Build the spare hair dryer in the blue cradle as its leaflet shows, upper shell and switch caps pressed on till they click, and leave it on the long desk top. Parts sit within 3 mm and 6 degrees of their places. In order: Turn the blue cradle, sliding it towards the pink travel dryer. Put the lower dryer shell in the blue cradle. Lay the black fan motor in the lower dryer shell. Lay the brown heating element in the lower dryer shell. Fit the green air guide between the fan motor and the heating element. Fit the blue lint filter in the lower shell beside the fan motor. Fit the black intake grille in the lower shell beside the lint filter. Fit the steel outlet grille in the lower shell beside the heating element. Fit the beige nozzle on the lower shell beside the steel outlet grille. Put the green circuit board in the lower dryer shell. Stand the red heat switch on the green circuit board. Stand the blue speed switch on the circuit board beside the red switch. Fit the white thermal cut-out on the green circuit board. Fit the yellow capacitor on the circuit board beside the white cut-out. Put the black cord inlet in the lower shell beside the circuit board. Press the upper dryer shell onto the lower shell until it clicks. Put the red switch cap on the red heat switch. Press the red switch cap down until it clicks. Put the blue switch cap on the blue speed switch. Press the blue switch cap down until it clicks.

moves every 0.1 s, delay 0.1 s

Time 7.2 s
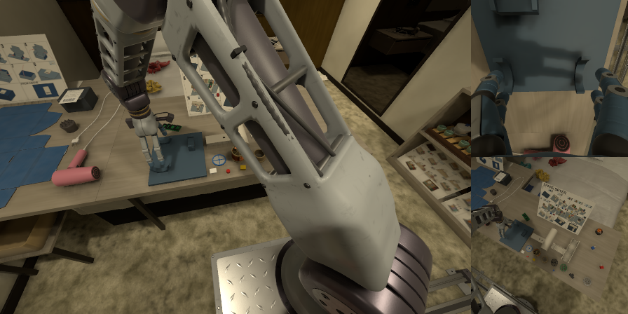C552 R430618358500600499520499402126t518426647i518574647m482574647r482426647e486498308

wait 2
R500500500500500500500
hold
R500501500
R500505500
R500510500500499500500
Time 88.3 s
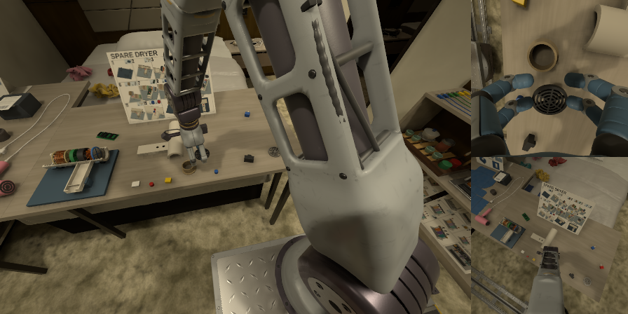C552 R463623352494600498463500593038t519473631i518527631m482531632r482469632e504486307

R454489502492503520500r500510497
R453492503492503521500m500489496r500511496
R452492503493504522500m500488496r500512496
R451492503493504522500m500488495
R449492502493503523500m500487495r500513495
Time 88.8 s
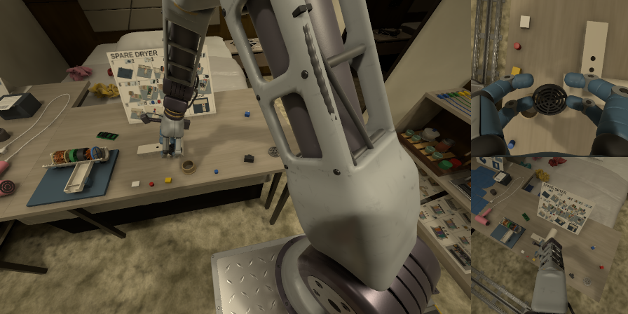C552 R438616352459590486468500595038t519473631i518527631m482531632r482469632e503489310

R446492503493504525500m500486495r500514495
R444492502492504526500m500485494
R440492502492504527500r500515494
R436492502493505529500m500484494r500516494
R434491503493505530500m500483493r500517493
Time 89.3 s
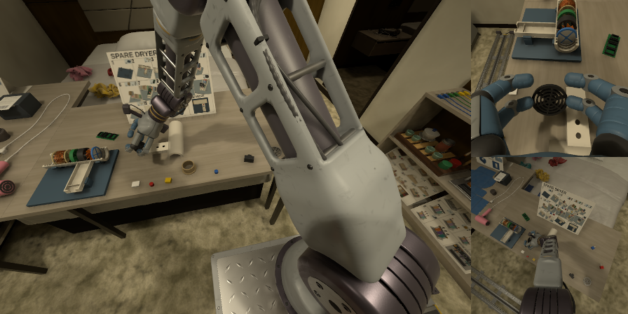C552 R409611353425563480474501597038t519473631i518527631m482531632r482469632e495499317

R434493503493505531500
R441502502494505528500m500482492r500518492
R451512501496504523500r500519492
R470520501497503515500m500481491
R487524500m500480491r500520491
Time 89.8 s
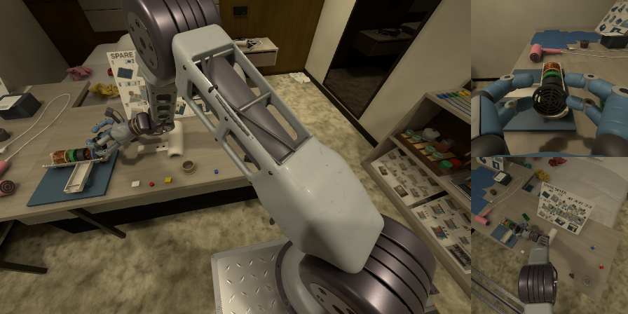C552 R375609354403516482482500598038t519473631i518527631m482531632r482469632e477526324

R498516500r500521491
R500507499m500479490r500521490
Rm500478490r500522490
Rm500478489r500523489
Rm500477489
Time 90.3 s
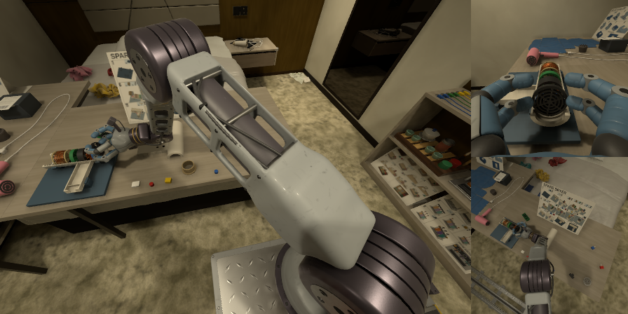C552 R374615354402513483483501599038t519473631i518527631m482531632r482469632e475530325

R500501500m500476488r500524488
R501502500500499501500
R501502500500499502500m500475487r500525487
R501503500r500526487
R500504500m500474486r500526486
R500504500r500527486
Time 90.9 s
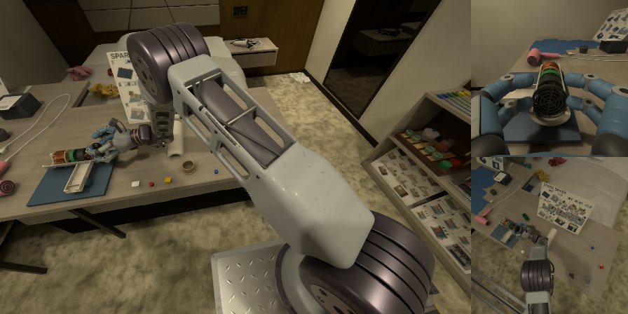C552 R374615354402511482482500598038t519473631i518527631m482531632r482469632e475531325

R500504500m500473485r500527485
R502503501r500528485
R503504501m500472484r500528484
R503504500r500529484
R502505500m500471484
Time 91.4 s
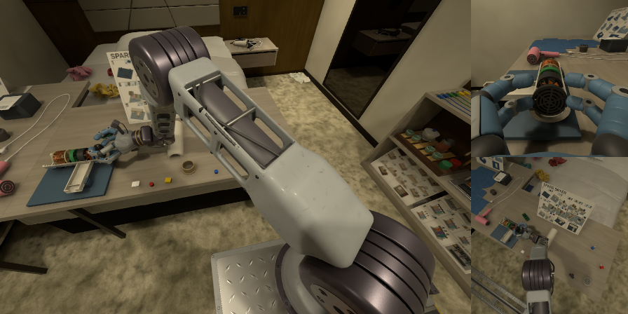C552 R375617354402511482482500598038t519473631i518527631m482531632r482469632e475533326

R501505500r500530483
R500505500500500500500m500470483
R500504500
Rm500469483r500531483
hold
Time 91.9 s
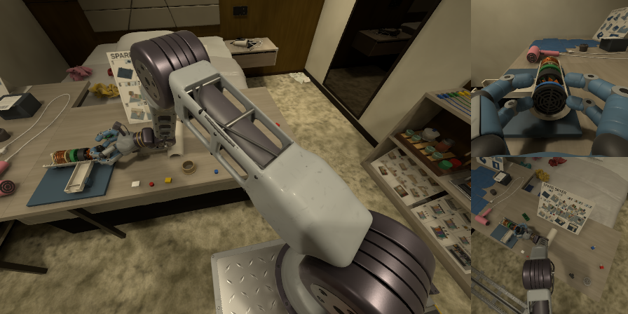C552 R375619355402511482482500598038t519473631i518527631m482531632r482469632e475535326

Rr500532482
Rt500498500i500502500m500497499r500503499
Rt500495500i500505500m500501499r500500499
Rt500492505i500508505m500505504r500495504
Rt500490509i500509508m500506507r500494507
Rt500489513i500512513m500512514r500488514
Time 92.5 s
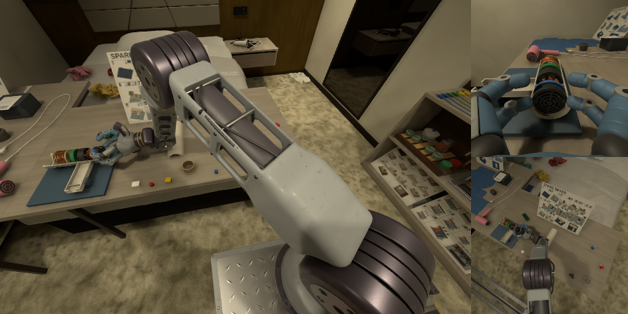C552 R375619355402511482482500598054t519465635i518535635m482535635r482465635e475535326

Rt500489511i500507510m500514513r500485514
Rt500489507i500510507m500508507r500489509
Rt500488503i500511503m500509502r500490502
Rt500489501i500513502m500509500r500492499
Rt500489500i500513501m500512500r500490499
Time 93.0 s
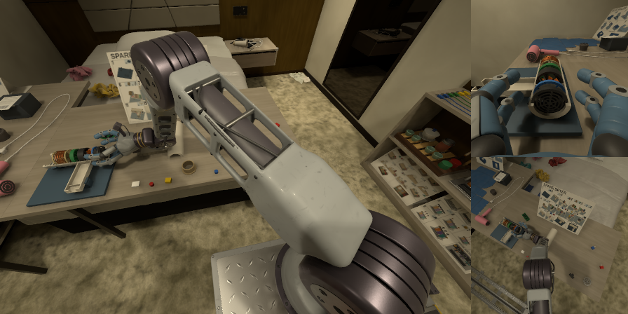C552 R375620355402511482482500598089t519447647i518552646m482551647r482447647e475535326

Rt500489499i500512500m500512500r500489499
Rt500492500i500512500m500512500r500488500
Rt500488500i500512500m500512500r500488500
Rt500489500i500511500m500509500r500489500
Rt500493500i500507500m500507500
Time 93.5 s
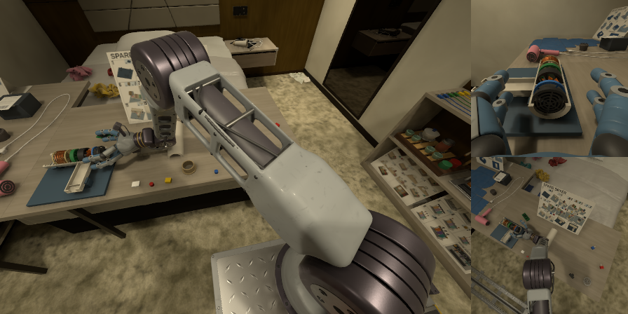C552 R375620355402511482482500598126t519429647i518571647m482570647r482429647e475535326

Rt500497500
hold
R501498500501500500500t500506500i500498500m500497500r500502500
R504489500502500499500t500510500i500494500m500493500r500506500
R512482500505499498500t500512500i500491500m500491500r500509500
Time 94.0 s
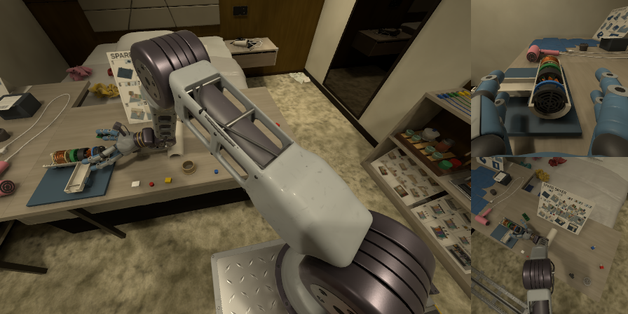C552 R376618354402512482482499598123t519432647i518571647m482570647r482429647e475533326

R531484502512496494500t500509500i500490500m500490500r500510500
R550491504519493490500t500507500i500490500m500490500r500510500
R563494504524490488500t500505500i500489500m500489500r500510500
R569497504526487487500t500504500i500489500m500489500r500511500
R572497504527486487500t500504500i500489500m500489500r500511500
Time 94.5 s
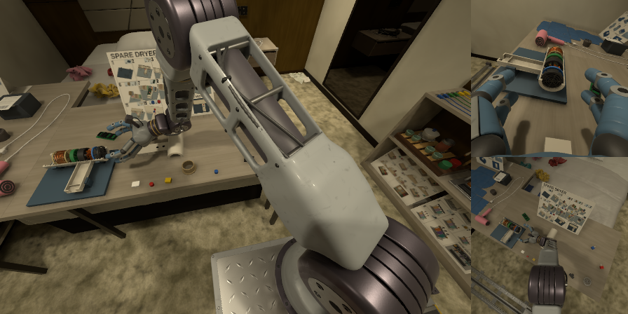C552 R398613356407531478470474592098t519443647i518557647m482556647r482443647e486517327

R572497504527485487500t500505500i500489500m500489499r500511500
R572497504527483487500t500507499i500489495m500489494r500511496
R572497504526482486500t500508499i500489491m500489490r500511491
R572497504525481487500t500508498i500491490m500494493r500509490
R571497504524479487500t500508495m500496493
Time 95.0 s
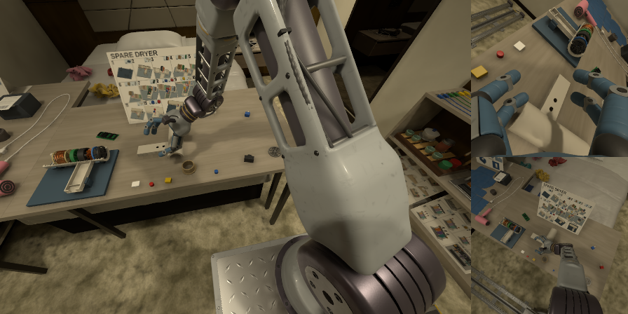C552 R435612358424561477439447559070t519453646i518539641m482538640r482461641e507498325

R571498504523478487500t500509492i500497495m500498496r500503495
R571498504522477487500t500505494m500498497
R571498504520476487500t500505494
R571498504519476488500t500503498i500498499m500497499r500502499
R571498504519475488500t500504500i500493498m500493498r500507498
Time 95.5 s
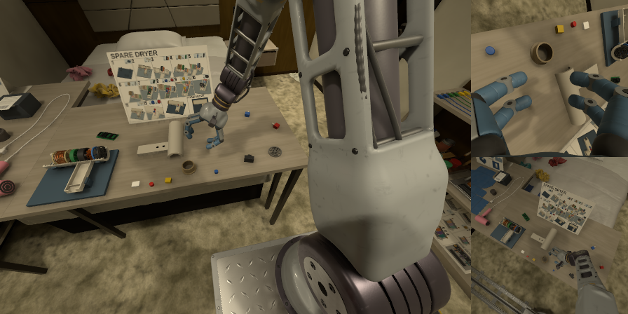C552 R473612360448583480414449508055t519464637i518534634m482535635r482466635e523486317

R571498504518474488500t500501498i500501500m500501500r500499500
R570498504517472488500t500500498m500502501
R570498504515472488500m500504501r500496501
R570498503514472488500t500499499
R570500504513471488500
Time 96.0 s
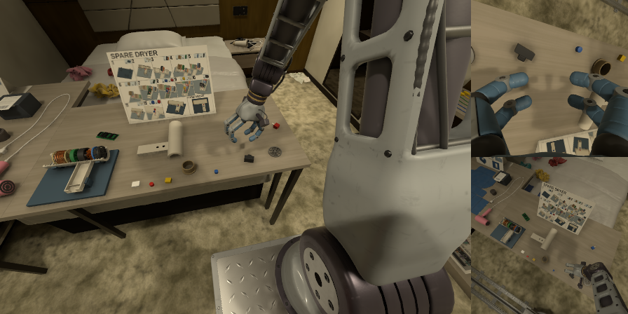C552 R514611362475596490418474449054t519465635i518535634m482535635r482465635e538477308

R569509504512471488500
R565519504510473489500
R555531502508477491500
R542538502506481492500
R528535502504487494500
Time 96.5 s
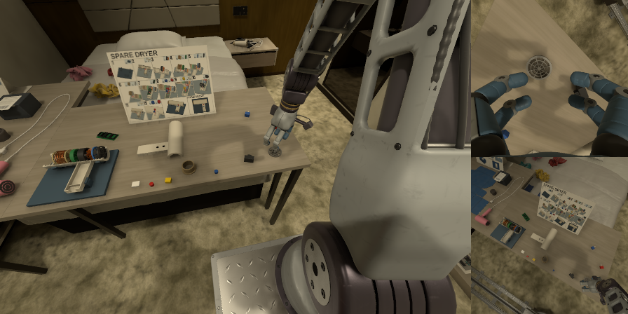C552 R545622364494600500446496416054t519465635i518535634m482535635r482465635e547479313

R517526502503492496500
R508514500
R502506500
hold
hold
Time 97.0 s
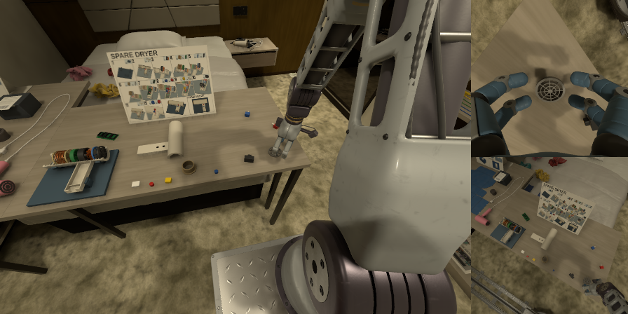C552 R550629364497600502452500412054t519465635i518535634m482535635r482465635e549483318

R500500499500502500500
R499502499500505500500
R498504499500508500500
R498506499500508500500
R498508499500507500500
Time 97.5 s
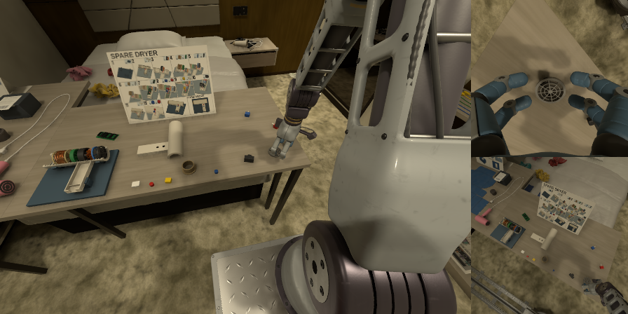C552 R549631364497600502444500417054t519465635i518535634m482535635r482465635e548484319

R499510499500505500500
R499511500
R500511500
R500511500
R500509500
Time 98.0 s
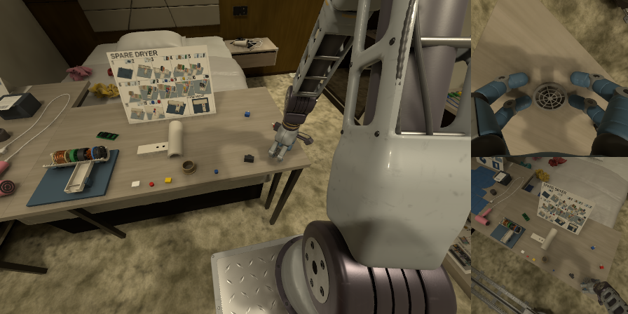C552 R549636364497600502441500419054t519465635i518535634m482535635r482465635e548487323

R500506500
R500504500t500502498i500498498m500498498r500501498
R500504500t500506497i500494497m500495496r500505496
R500504500
R500503500i500495498m500501500r500499500
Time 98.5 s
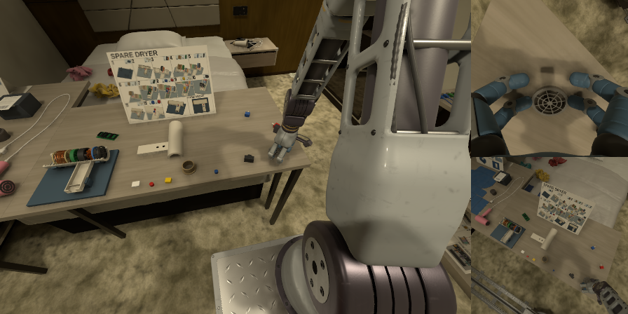C552 R549638364498600502441500419048t519468632i518532632m482533632r482467632e548488324

Rt500501499i500496499r500499501
hold
R500501500t500501499i500498500
R500500500t500503500m500498500r500501500
R500499500t500506499i500495498m500493498r500507498
R500499500
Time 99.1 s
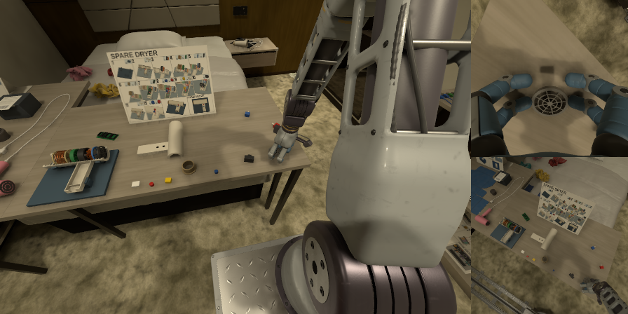C552 R549638364497600502441500419039t519472630i518527630m482534632r482467632e548488324

R500498500
Rm500495499r500505499
R500498500t500501500i500499500m500494499r500506499
Rt500502500i500498500m500493499r500507499
Rt500502499i500497499m500492498r500508498
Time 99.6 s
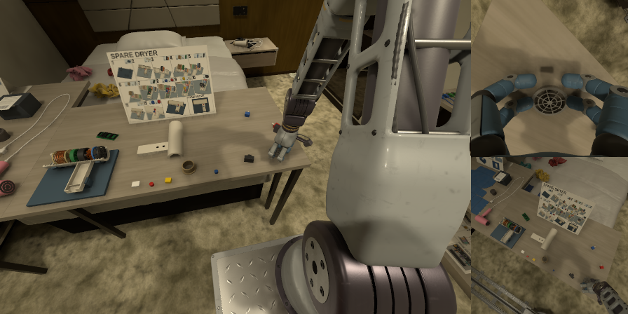C552 R549637364497600502441500419030t519477629i518523629m482531632r482469632e548487323

Rt500502499i500497499m500491497r500509497
Rt500502499i500497499m500490497r500510497
R500499500i500497499
R499493500499499499500t500494502i500507503m500495498r500505498
R496486500497497498500m500494498r500506498
R490479501493492495500m500493498
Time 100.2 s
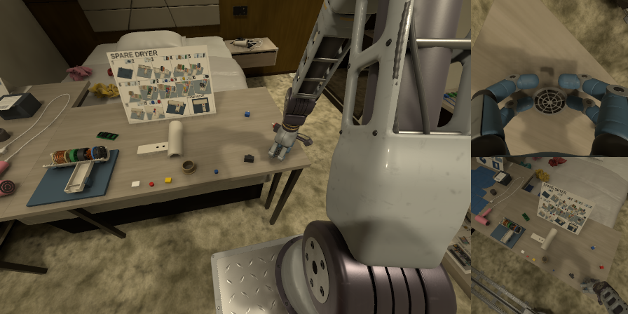C552 R548636364498600502441500419025t519479629i518519628m482531632r482469632e548487323

R484475501489487492500r500507498
R479470502486484489500m500492497r500508497
R477465503484482486500m500491497r500509497
R474464503483481484500m500490496
R473464502483481483500m500489496r500510496
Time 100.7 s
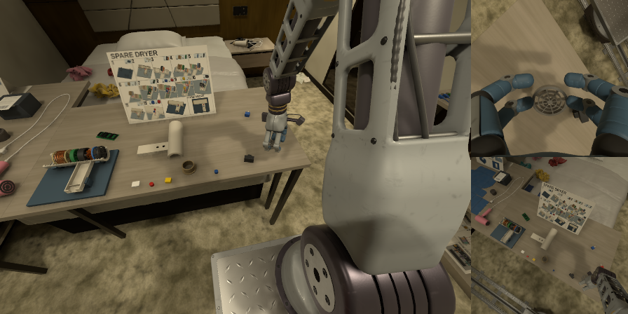C552 R540622364515597484461491409038t519473630i518527631m482531632r482469632e538484318

R475467501484483483500r500511496
R478471501487485484500m500488496r500512496
R483479501490489488500m500487495r500513495
R488486500493493491500
R494493500496496495500m500486495r500514495
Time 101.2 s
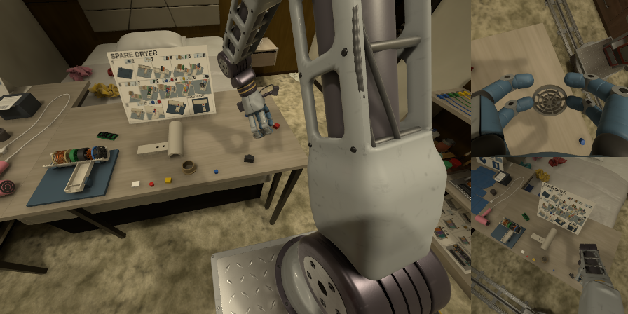C552 R529605364547583470483475405038t519473630i518527631m482531632r482469632e523487319

R497497500m500485494r500515494
Rm500484494r500516494
Rr500516493
Rm500483493r500517493 B500501500
Rm500482493r500518493 B500504500
Rm500482492r500518492 B499510500
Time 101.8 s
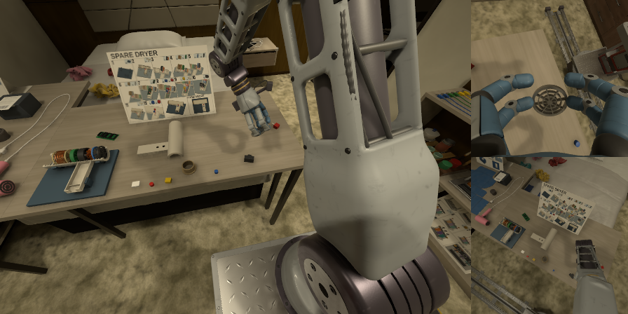C552 R528603364552580469485473405038t519473630i518527631m482531632r482469632e520488319

Rm500481492r500519492 B499517500
Rm500480491r500520491 B500524500
B501531499
Rm500479491r500521491 B500538499
Rm500478490r500522490 B499544499
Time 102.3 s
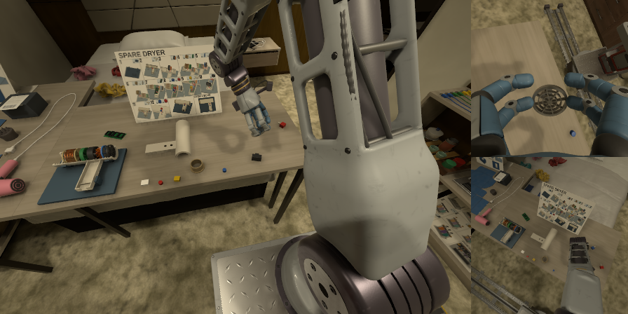C552 R528603364552580469485473405038t519473630i518527631m482531632r482469632e518488318

B500550499
Rm500477489r500523489 B500555499
Rm500476489r500524489 B499560499
Rr500524488 B500564499
Rm500475488r500525488 B500567499
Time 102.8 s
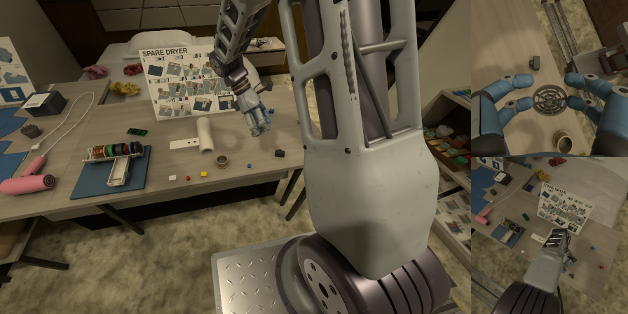C552 R528603364552580469485473405038t519473630i518527631m482531632r482469632e520488319

Rr500525487 B499570499
Rm500474487r500526487 B499572499
Rr500527486 B500574499
Rm500473486 B499576499
Rm500472486r500528485 B499576499
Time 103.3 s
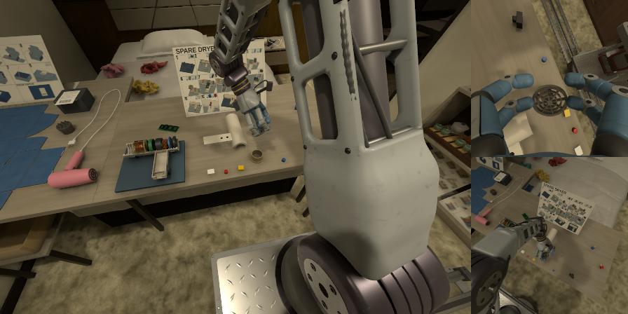C552 R528603364552580469485473405038t519473630i518527631m482531632r482469632e520488319

Rm500472485 B499575499
Rm500471485r500529484 B499574498
Rm500471484 B499572498
Rm500470484r500530483 B499570499
Rm500470483 B499567499
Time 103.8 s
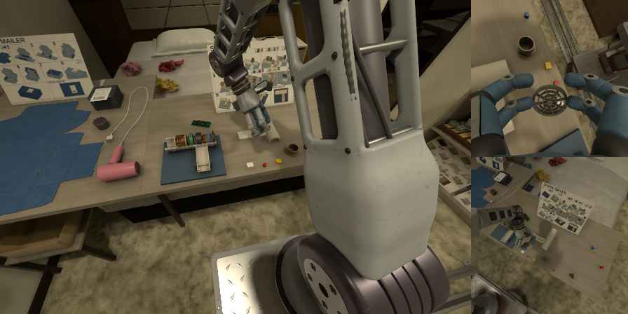C552 R528603364552580469485473405038t519473630i518527631m482531632r482469632e517488318

Rm500469483r500531483 B499563499
B499558499
Rm500468482r500532482 B499553499
B499548499
B499543500
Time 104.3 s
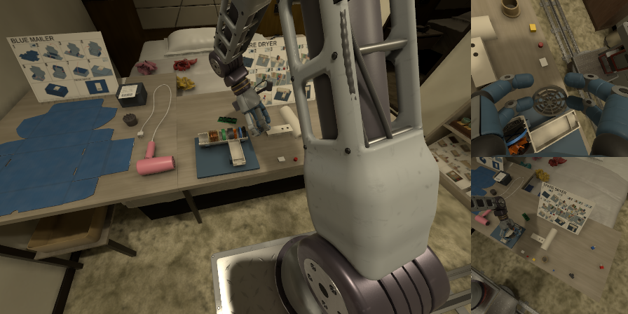C552 R528603364552580469485473405038t519473630i518527631m482531632r482469632e520488319

B499537500
B500530500
B500522499
B499515499
B500508500
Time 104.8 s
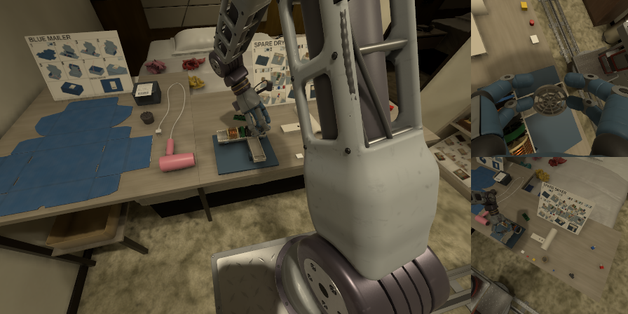C552 R528603364552580469485473405038t519473630i518527631m482531632r482469632e520488319

hold
hold
hold
hold
hold
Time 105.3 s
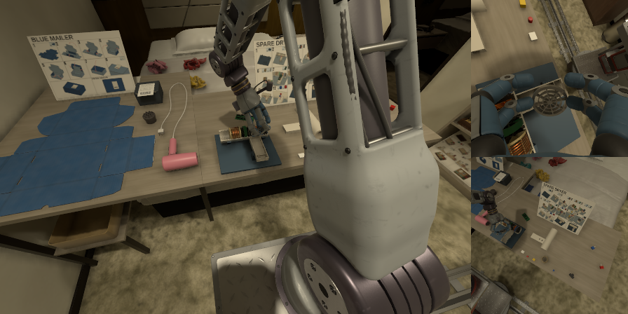C552 R528603364552580469485473405038t519473630i518527631m482531632r482469632e520488319

R495496502501499496500
R488492505501497492500
R480489508502494487500
R475489510504492483500
R468490512505490479500
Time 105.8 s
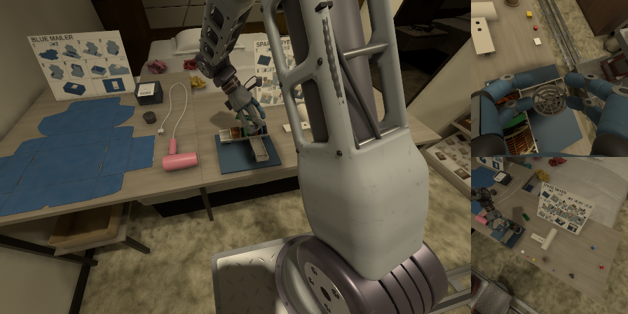C552 R521599367567571476488478403038t519473630i518527631m482531632r482469632e512491319

R465493514506488476500
R463499515507487475500
R463506514508486475500
R464513514509486476500
R466518513509486477500
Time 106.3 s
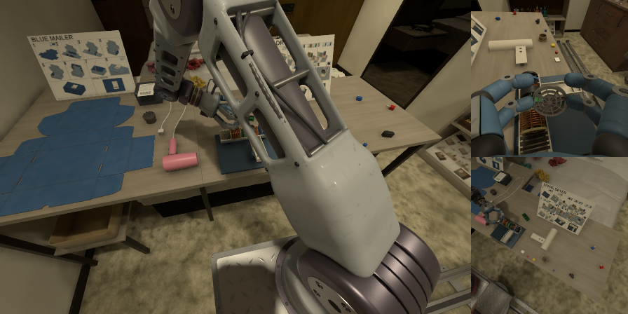C552 R505598375591541499503492400038t519473630i518527631m482531632r482469632e493504321

R470525512508487480500
R476531510506489484500
R486530506504493490500
R495524502
R500513500
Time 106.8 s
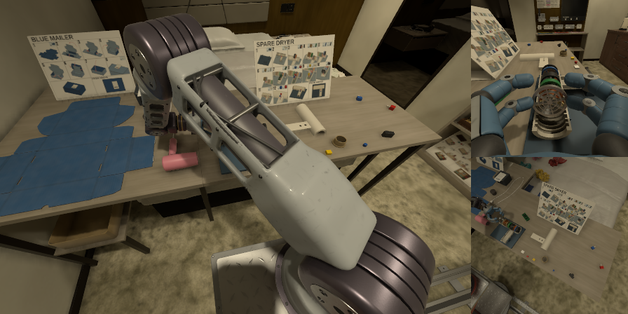C552 R493611380597513519519500402038t519473630i518527631m482531632r482469632e475530325

hold
hold
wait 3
R501499501
hold
hold
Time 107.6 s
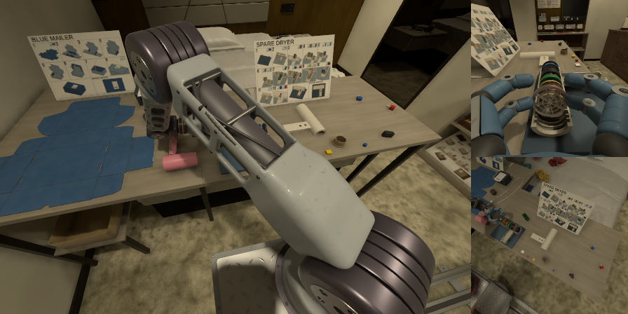C552 R493613380597513519519500402038t519473630i518527631m482531632r482469632e475531325

hold
R500504498500499497500
R500508497500499495500
R500508498
R501504500
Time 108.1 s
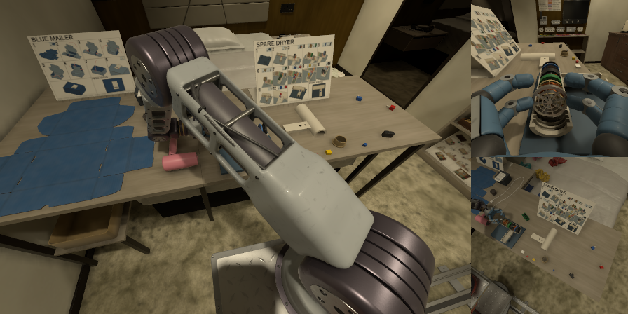C552 R493614379598509520520499402038t519473630i518527631m482531632r482469632e474534325

R500503500
R500503500
R500503500
R500504500
R498504499
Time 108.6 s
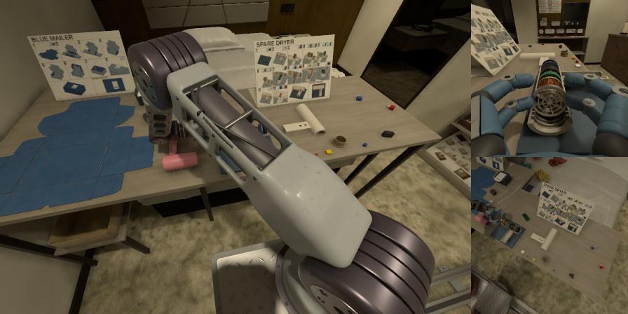C552 R494616379598509520520499402038t519473630i518527631m482531632r482469632e474535326

R497504499
R498504500
R499505500
R499505500
R500505500
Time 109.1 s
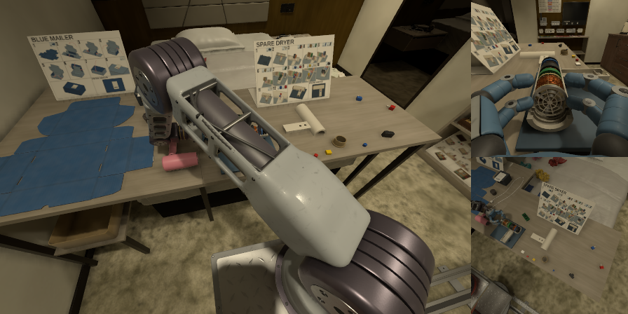C552 R493618379598509520520499402038t519473630i518527631m482531632r482469632e473538326

R500503500500500500500
hold
hold
Rt500498502i500502502m500498501r500502501
Rt500491509i500512510m500507509r500493509
Rt500472516i500529516m500525515r500475515
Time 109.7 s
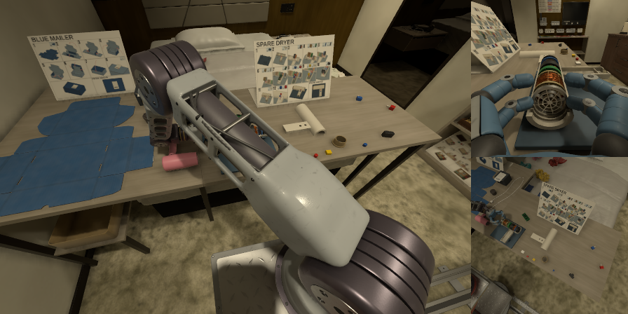C552 R493619379598509520520499402040t519472632i518528632m482531632r482469632e473538326

Rt500462514i500536514m500534514r500466514
Rt500464506i500531507m500531507r500469507
Rt500480501
Rt500491499i500511499m500511499r500489499
hold
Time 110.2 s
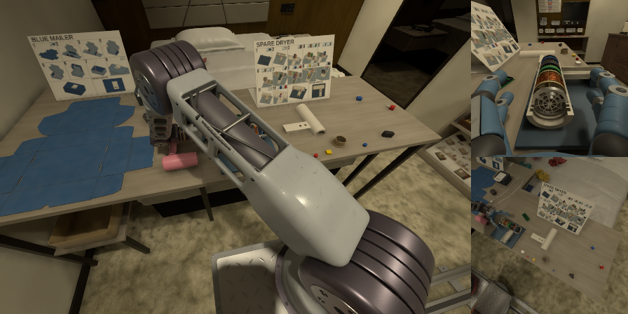C552 R493619379598509520520499402124t519429647i518568648m482569647r482431647e473538326

hold
R501489500t500506500i500496500m500495500r500504500
R503477500502501501500t500510500i500491500m500491500r500509500
R512465500507505505500t500512500i500489500m500489500r500511500
R521461502513509509500t500510500i500489500m500489500r500511500
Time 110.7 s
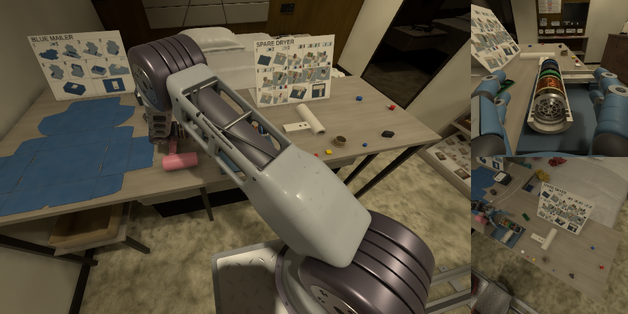C552 R494613379598510519519501402117t519434647i518567647m482567647r482433647e476531325

R531468503518513511500t500507500i500490500m500489500r500511500
R536481503522516512500t500505500i500489500m500489500r500511500
R539490503524518512500t500504500i500489500m500489500r500511500
R538492502524519512500t500505500i500489500m500489500r500511500
R538494503523520511500t500507500i500489500m500488500r500511500
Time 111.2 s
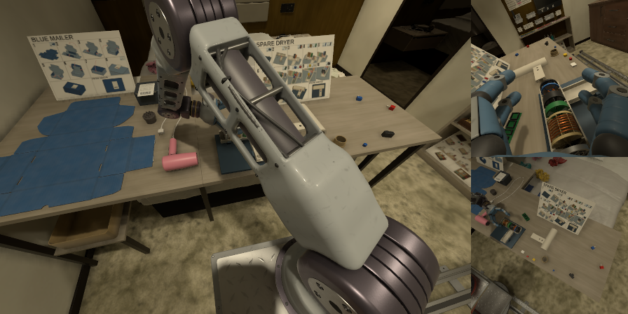C552 R511601380596527500489538408090t519445647i518551647m482551647r482449647e491514328

R537493502523521510500t500508500i500489500m500489500r500511500
R537493502524521508500t500508500i500496500m500495500r500505500
R536493502524521507500t500508500i500496500m500496500r500505500
R536494503523522506500t500509500i500497500
R536494503522523505500t500499500i500495500m500495500r500504500
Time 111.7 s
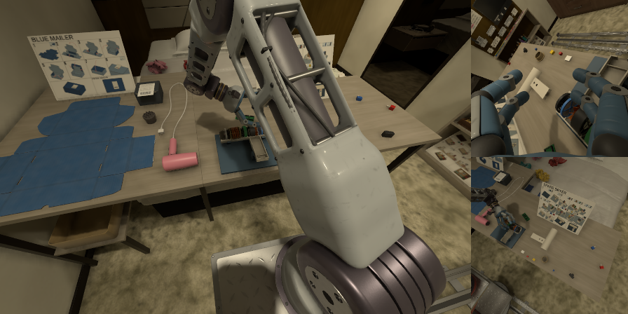C552 R530599381587546480452566443068t519457647i518541647m482540647r482460647e509504331

R535494502522523504500t500504499i500488498m500489498r500511498
R535493502522523504500i500499500m500499500r500500499
R535493502522524503500t500506499i500496499m500497499r500504499
R535494502521525502500t500502500i500505501m500506501r500495501
R534494501520525501500i500504500
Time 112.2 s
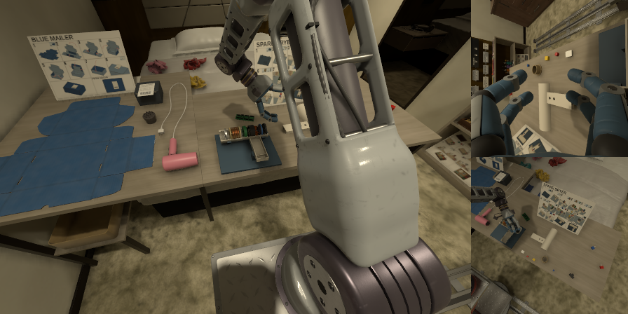C552 R548596382571562468434575498056t519462646i518534646m482534646r482466646e525497330

R534494501520525501500
R534494501520525500500
R533495502519526500500r500499500
R533495502518527499500
R533495502518527499500
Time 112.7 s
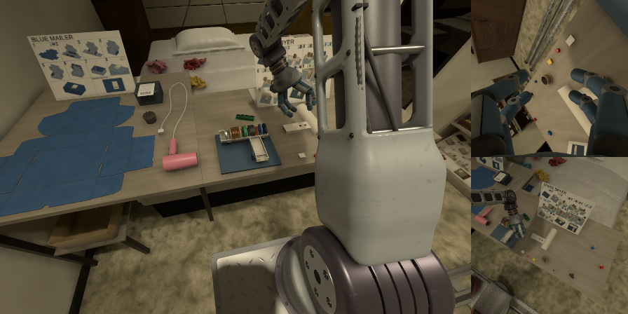C552 R565593382554575463446565553060t519462646i518538647m482538647r482463647e540491328

R532498501518527499500
R532501500517527498500
R533506501516528498500
R532508501516528498500
R532513501516528498500
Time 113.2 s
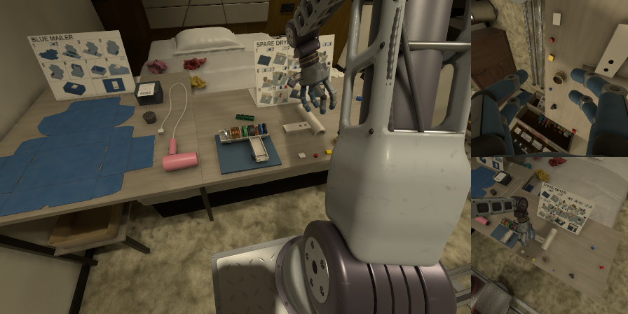C552 R582594383538585464484544589060t519462646i518538646m482538647r482462647e553489325

R531517500515528498500
R532521501514529498500
R532523501514529497500
R531527501514529497500
R530530500514528498500
